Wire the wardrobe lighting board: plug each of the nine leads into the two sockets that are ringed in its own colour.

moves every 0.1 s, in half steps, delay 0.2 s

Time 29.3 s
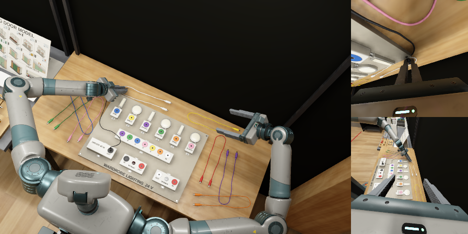C565 R585843407433558547557500582100e619833295 L473936489557571541442500581010e363851434

hold
hold
hold
L498484499
L498460499
L498416499
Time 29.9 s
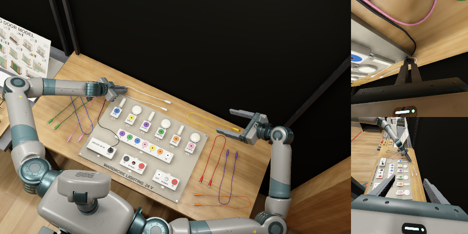C565 R585843406433558547557500582100e619833295 L473936489558571541442500581010e363851434

L498382495
L495356482498496504500
L493346466495490506500
L489348440490482513500
L484356418483476519500
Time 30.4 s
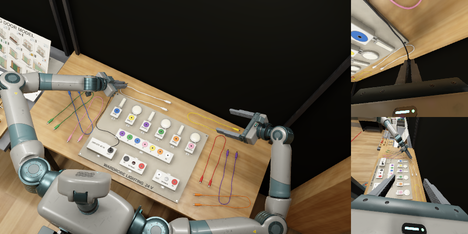C565 R585843407433558547557500582100e619833295 L473920489557571542441500581010e360841435

L480366397479472523500
L478372387476470524500e528398506
L476376382474468524500e537398505
L477376380474468524500e547392503
L475376379472466523500e550394500
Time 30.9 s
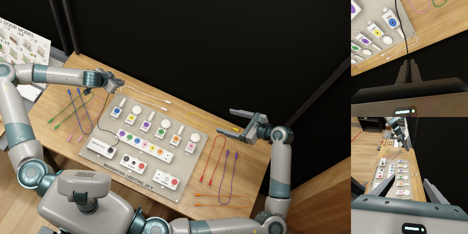C565 R585843407433558547557500582100e619833295 L470891473541581542429500570010e359822434

L476374378471466522500e554392496
L476374378470466519500e553394489
L478374377470466519500
L478372377469466517500
L480374373467466516500
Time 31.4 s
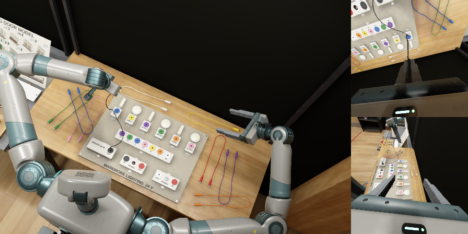C565 R585843407433558547557500582100e619833295 L466866449520592532414500552010e367800433

L482384363464464512500e543412471
L485402351461462513500e541420472
L494438337458460510500e543436477
L499480329457458509500e544458489
L508528330457460507500e545484502
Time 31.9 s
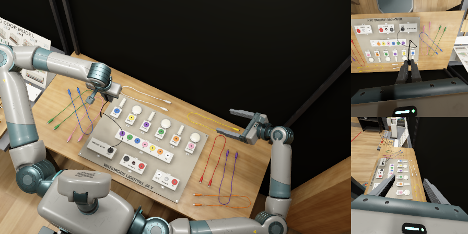C565 R585843407433558547557500582100e619833295 L462842423504599513404500529010e375781428

L513564337459462504500e547504512
L517592348460464502500e546526525
L521608360461464498500e544542533
L523624379460462497500e542566543
L526638402459462495500e535590550
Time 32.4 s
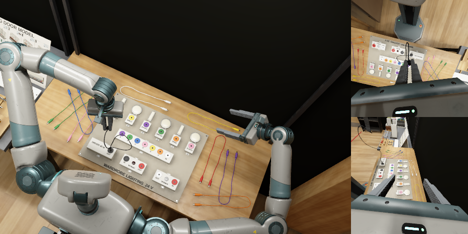C565 R585843406433558547557500582100e619833295 L464846390499599487400500502010e384776427

L528652436459462493500e519616556
L530658467463462490500e497638556
L532656506464462488500e470656548
L536648538463460486500e445666535
L540622581463460484500e422658518
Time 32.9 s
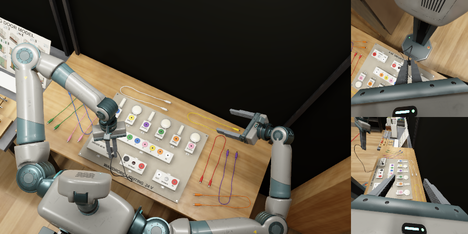C565 R585843406433558547557500582100e619833295 L469875372508592461403499477010e390793437

L542598608468462484500e421642504
L536590606474466484500e434620497
Re499500506 L529596578480472487500e459608495
L520606539485478489500e480594496
L514610508491484491500e497586497
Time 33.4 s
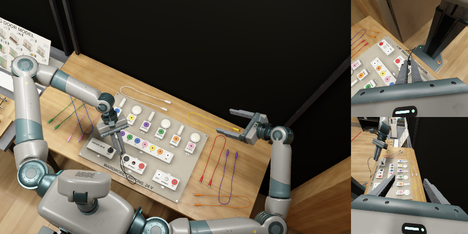C565 R585843407434558547558500582100e619833295 L477899387529578444412499453010e377824441

L507596490494490495500
L504574482497494497500
L501544487
L499522493
hold
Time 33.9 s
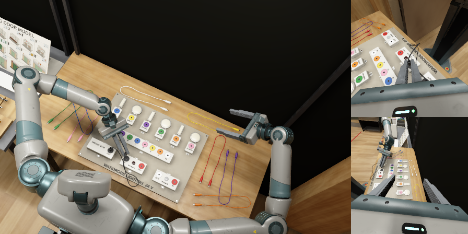C565 R585843407433558547557500582100e619833295 L480919390539571442418499443010e375840440

hold
hold
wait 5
L498502499492500494500
L499506497484498486500
L498514495481498485500
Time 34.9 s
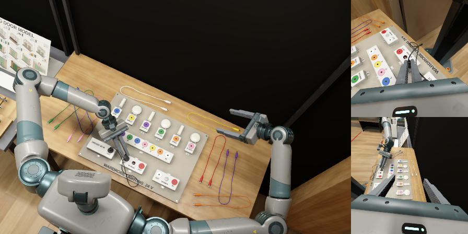C565 R585843407433558547557500582100e619833295 L481922389540571442418500443010e375842440

L498518495484498486500
L497522497
L498526499
L498528499e507516499
L497532501
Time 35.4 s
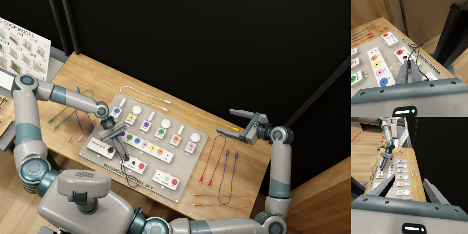C565 R585843407433558547557500582100e619833295 L481925389546561436418500442010e371852437

hold
L498528499503500503500
L498516499
L499506497
L499502497
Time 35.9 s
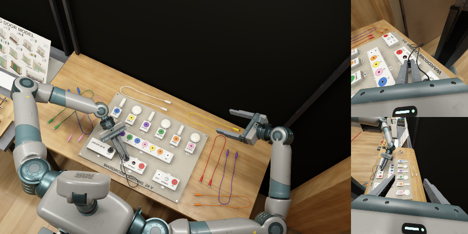C565 R584843406433558547557500582100e619833296 L481926389547559434418501442010e370854436

hold
hold
hold
L499502497506500505500
L499500497512500508500
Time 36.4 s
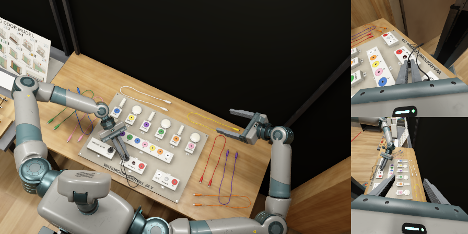C565 R585843407433558547557500582100e619833296 L481926389546560435418500442010e371853437

L499500497515500511500
L499500497516500509500
L498506499510500507500
L498514499e519490506
L496522500e512500503
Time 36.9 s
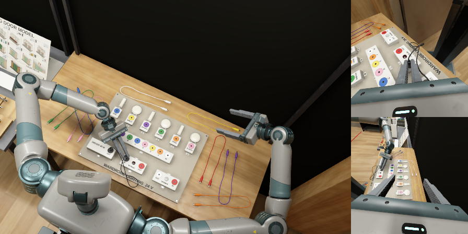C565 R585843406433558547557500582100e619833295 L481926389543567439418500442010e374848439

L496528500e513508501
Le511512500
hold
L496508498
L498498499
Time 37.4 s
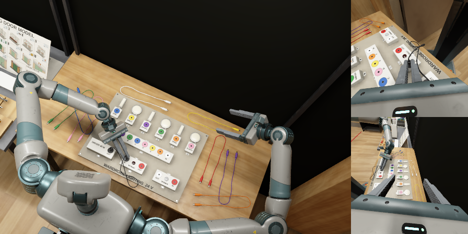C565 R585843406433558547557500582100e619832295 L481927389543567440418501442010e375847439

L498496499
hold
hold
hold
L496496498502500501516
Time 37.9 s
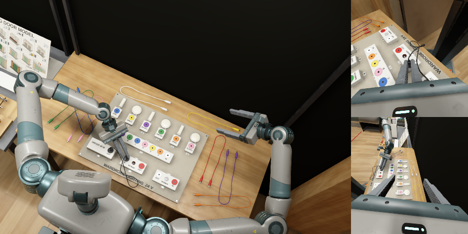C565 R585843407433558547557500582100e619833296 L481927389542569440418500442010e375847439

hold
L496496498
hold
L493492506
L486478516
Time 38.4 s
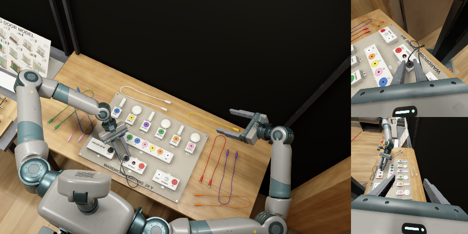C565 R585843407433558547557500582100e619833295 L481927389541569441418500442026e376846440

L478456534502494501500
L475432552505484502500
L480420559509468509500e448422490
L494424557514454513500e468402494
L510434551514442517500e492390499
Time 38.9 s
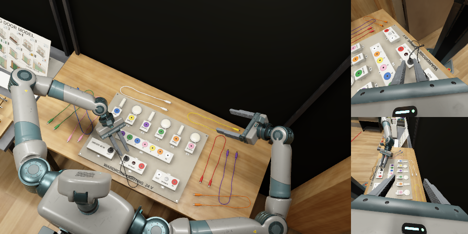C565 R585843407433558547557500582100e619833295 L478919395544571444421500438026e371842439

L522448545513438515500e513388501
L525462542508438512500e523404502
L527472538505438509500e519446502
L526480540501436507500e505500502
L527486543502434505500e498554504
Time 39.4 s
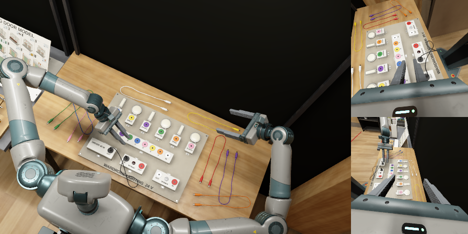C565 R585843406433558547557500582100e619833295 L481908405553579471452500413026e368821438

L528490550500428504500e504576506
L532492556501420503500e521574512
Re499502508 L535492564500412500500e544562515
L537494565500410500500e568550519
L535496564499410502500e589544522
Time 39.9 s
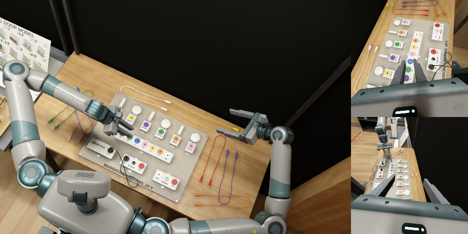C565 R585843407434558547557500582100e619833296 L487906415557582499499500400026e369827439

L531500562498410505500e610530523
L529500559496410509500e624514522
L526502555492412514500
L523502552484412517510
L521502547478414519500
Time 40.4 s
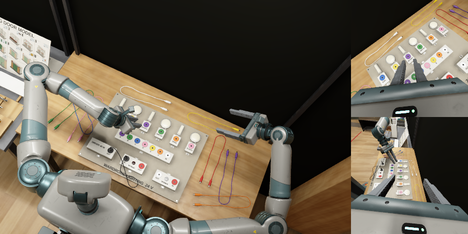C565 R585843407433558547557500582100e619833295 L494905428543585531559500419026e387835443

L519502541472418518500
L519502537466420518500e591494497
L518502532460422515500
L522500529456424511500
L524500526452428505500
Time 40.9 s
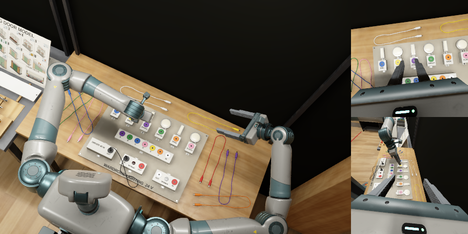C565 R585843406433558547557500582100e619833295 L499906438511594531594500467036e410835444

L527500523448430499500
L527498523446430493500
L532498521446432489500
L534496522446432483500
L538496523446434478500
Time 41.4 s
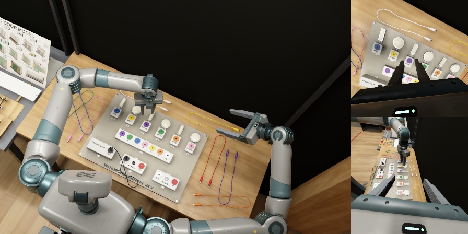C565 R585843407433558547557500582100e619833295 L505907443500600497598500518036e419838443

L541498527449432473500e480550496
L543502532453432468500
L548514539457432463500
L554528546461432459500
L558552556468434459500
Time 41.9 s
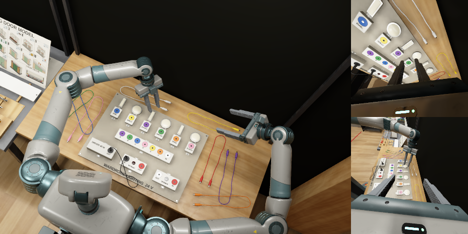C565 R585843407433558547557500582100e619833295 L514907449526591467578501562036e416847442

L559576564476440465500
L552586560484452473500
L541578547493466482500
L526554529499480488500
L511528514
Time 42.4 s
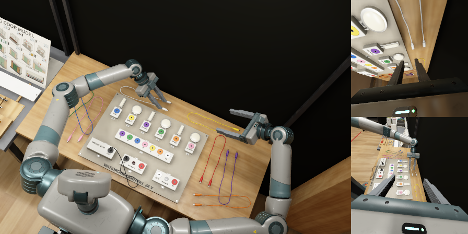C565 R585843407433558547558500582100e619833295 L525920460560573467546502589036e411865438

L502510505501496498500
hold
hold
hold
L499518497500500500489
L500538496e512512492
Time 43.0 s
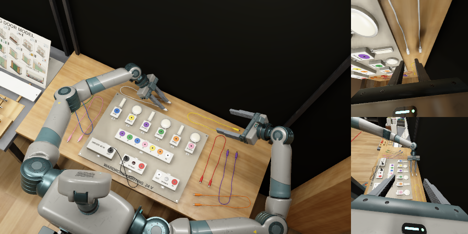C565 R585843406433558547557500582100e619833295 L528925463564571471540500591036e413871436

L498554495501498498500e514526489
L498554495e512526488
L499544497
L499532497
L498520499
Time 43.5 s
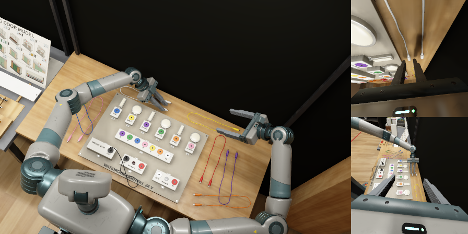C565 R585843407433558547557500582100e619833295 L528933463565571472540500592025e413874435

L496508498500500500474
L496502498
hold
hold
L498500499
L498482499502500501500
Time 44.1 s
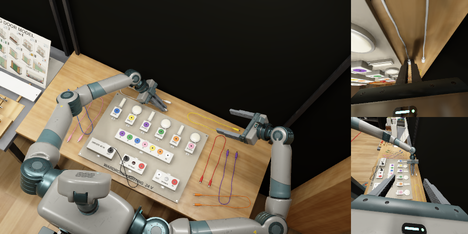C565 R585843406433558547557500582100e619833295 L528936462565570472540500592010e414876434

L499458497502502501500
L497416488504508506500
L494382475506518511500
L494360456511532520500e527396534
L493356442516544527500
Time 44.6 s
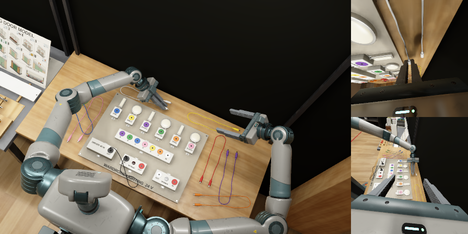C565 R585843407433558547557500582100e619833295 L528929462563572471542500591010e413873435

L497380429524558535500
L498414420531566538500
L503450418538572539500
L505474419543574537500
L508490423547574532500
